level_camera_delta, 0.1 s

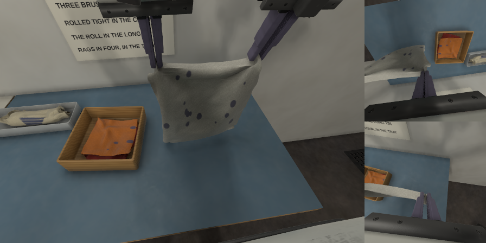R 174 187 364, -8 94 34, 99 3 15, 10. L -57 186 332, -5 94 34, -99 0 -14, 2. Base. Head -10 50. Camera 520, 0 77 64, 100 0 0

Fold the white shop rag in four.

R501495472494500498497 L501496472494500499501 B500500500 E499500
